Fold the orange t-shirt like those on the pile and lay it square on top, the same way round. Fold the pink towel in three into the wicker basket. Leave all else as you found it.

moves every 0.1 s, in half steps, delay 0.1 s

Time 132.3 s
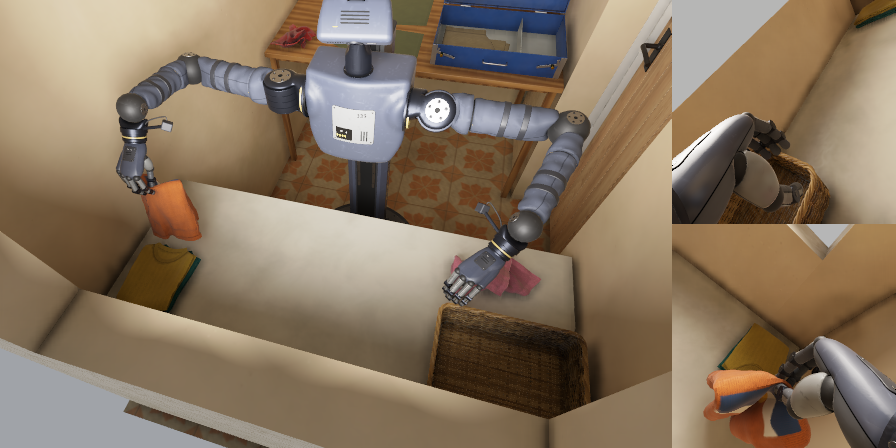C555 R360711427501600503474503403000t515546621i521560626m504559626r488553622l472554610e378683525 L568733354478597485580526554046t515484624i521423625m504423625r487422622l472420610e642682438

R503498515 B507500500
R504500511 B506500500
R502500507 B504500500
R500500506 B503500500
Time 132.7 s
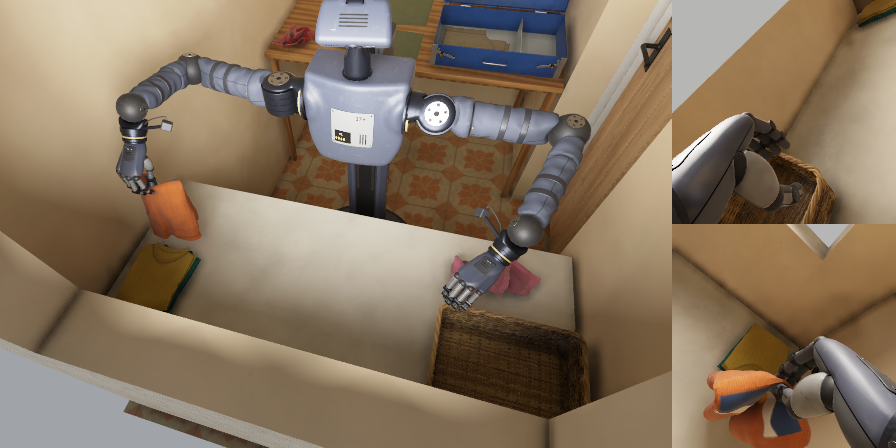C555 R360711427501600503474504403000t515546621i521560626m504559626r488553622l472554610e379683524 L567733351478597485580526554046t515484624i521423625m504423625r487422622l472420610e641682435

hold
hold
hold
hold
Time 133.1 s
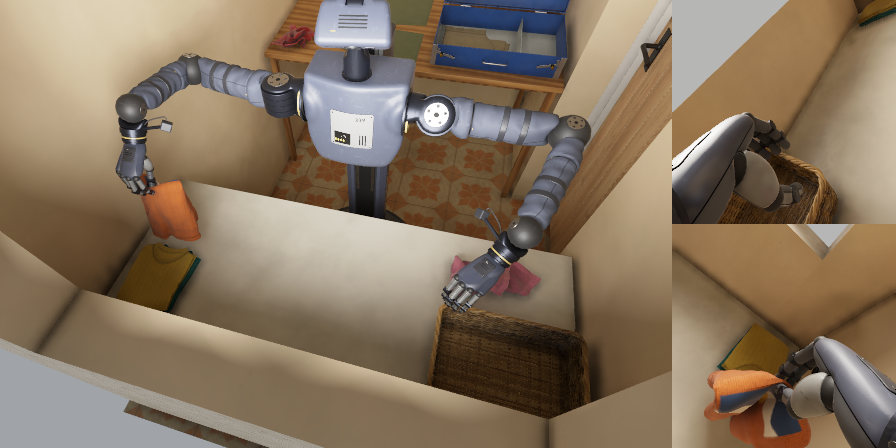C555 R360711427501600503474504403000t515546621i521560626m504559626r488553622l472554610e379683524 L567733350478597485580526554046t515484624i521423625m504423625r487422622l472420610e641682434

hold
hold
hold
hold
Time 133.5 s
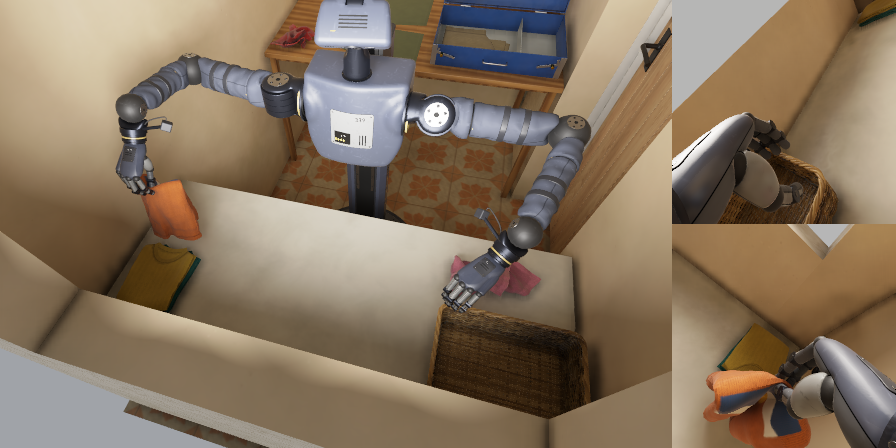C555 R360711427501600503474504403000t515546621i521560626m504559626r488553622l472554610e379683524 L567733350478597485580526554046t515484624i521423625m504423625r487422622l472420610e641682434

hold
hold
hold
hold
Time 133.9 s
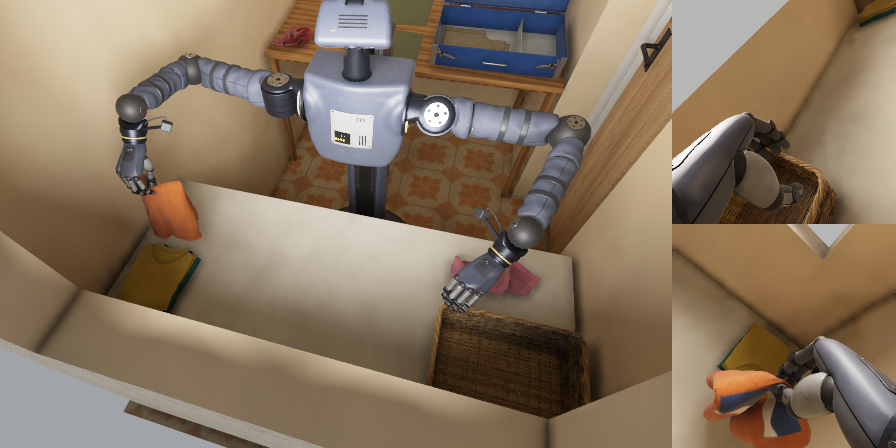C555 R360711427501600503474504403000t515546621i521560626m504559626r488553622l472554610e379683524 L567733350478597485580526554046t515484624i521423625m504423625r487422622l472420610e641682434

R500500500
R498506493
R496512483
R494516476
R494518474503500500500
